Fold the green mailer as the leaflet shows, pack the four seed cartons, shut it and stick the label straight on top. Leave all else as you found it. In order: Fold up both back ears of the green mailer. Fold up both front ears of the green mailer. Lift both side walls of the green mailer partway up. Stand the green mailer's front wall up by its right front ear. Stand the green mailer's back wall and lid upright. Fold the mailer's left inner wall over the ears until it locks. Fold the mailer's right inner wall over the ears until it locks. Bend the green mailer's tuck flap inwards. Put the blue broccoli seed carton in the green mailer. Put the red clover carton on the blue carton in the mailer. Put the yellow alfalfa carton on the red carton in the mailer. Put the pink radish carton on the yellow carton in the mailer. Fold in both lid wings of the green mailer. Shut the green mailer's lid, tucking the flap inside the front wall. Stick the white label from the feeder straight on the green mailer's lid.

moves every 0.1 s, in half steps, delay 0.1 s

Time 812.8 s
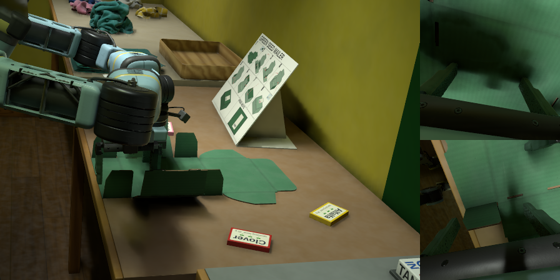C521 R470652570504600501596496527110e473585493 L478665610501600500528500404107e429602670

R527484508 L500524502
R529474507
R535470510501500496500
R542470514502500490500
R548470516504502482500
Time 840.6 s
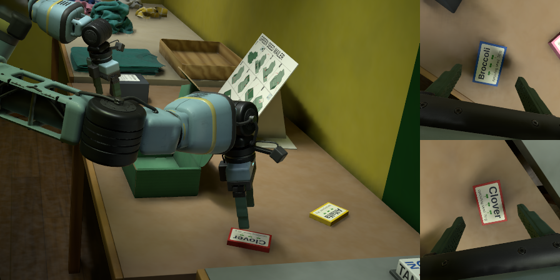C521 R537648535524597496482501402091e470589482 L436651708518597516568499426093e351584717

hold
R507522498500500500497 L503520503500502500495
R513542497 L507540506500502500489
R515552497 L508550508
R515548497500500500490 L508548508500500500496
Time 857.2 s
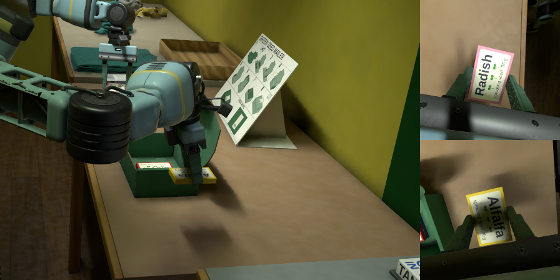C521 R508633545523597507529500404056e467583469 L444637690501597476400500498057e367583715

hold
hold
hold
hold
R481500518 L504500493500496500500
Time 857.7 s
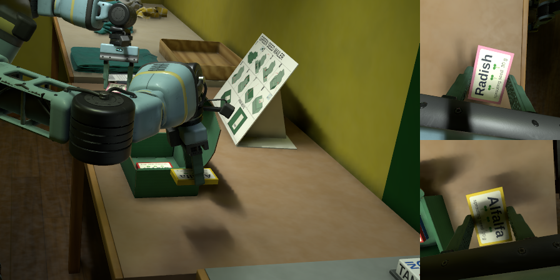C521 R508633545523597507529500404056e467583469 L444637690501597476400500498057e367583715

R457502541 L506500485500492500500
R437502565 L506500483500490500500
R428504584 L508500483500488500500
R434504601e537502587 L508500483500488500500
R448506613e537500603 L509500481500490500500
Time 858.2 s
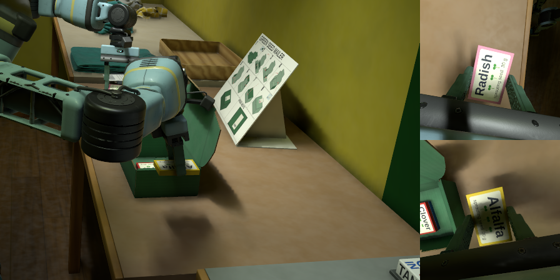C521 R494634561524597507529500404056e473585483 L446637686503597476401500489057e369583715

R465504621e531502619 L511500480498488500500
R476506624e522506623 L512500476498484500500
R482506625e513502626 L513500470500482500500
R483512621e502506620 L514500468500480500500
R488540594502498500500e495522591 L514500468500480500500
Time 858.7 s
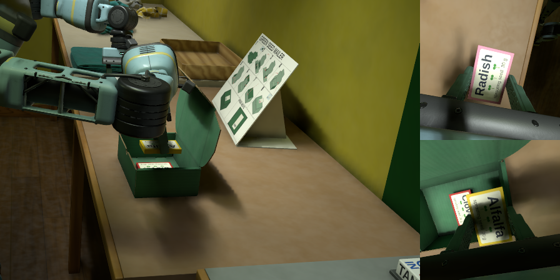C521 R486636594523597506529499404056e478586517 L449637679506597476403500475057e372584715

R492570560e491538555 L516500467500480500500
R496580526e492544525 L517502465500480500500
R501568506e494536507 L516498467500480500500
R500548498 L514500466500480500500
R500528498500500500515 L514500466498480500500
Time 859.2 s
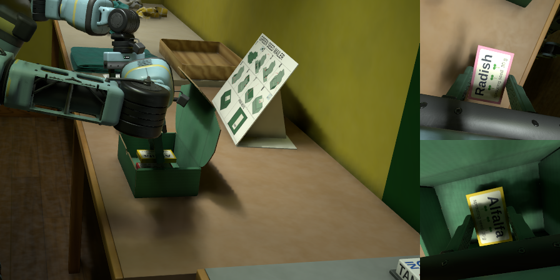C521 R485651605523597507530500405056e477594525 L453637671510597478409500459057e376584714

R500512498 L514500466498480500500
R500500500 L514500466500480500500
R500474500 L517500465500480500500
R500448498 L518500461500476500500
R502422490500498500500 L530500433500458500500e556494481
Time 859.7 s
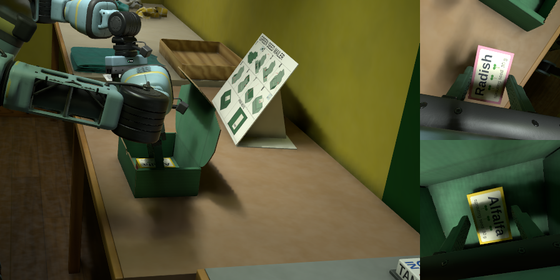C521 R485653605523597507530500405071e476595525 L457637662514597480418500442057e382585712

R506408477502490500500 L544502404500440500500
R510432441506476499497e509464420 L549500388500432500500
R515470403508462500500e503484375 L550502387498430500500
R515490386510454502500e490498352 L550500387498428500500
R515496384510452502497e475504354 L547500388498428500500
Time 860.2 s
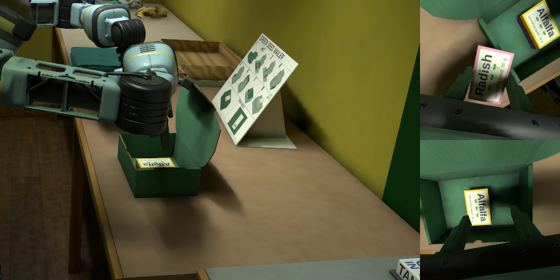C521 R487635590521596516549504413068e478586500 L469638635522597492464500407057e411585697

R517496387508452500500e462504359 L549500390498430500500
R521498388508452500500e452500367 L546506394500432500500
R537498396510450502500 L538528410500442500500
R556498404510450502496 L526552434498456500500
R575496419510450500500 L514566466498476500500
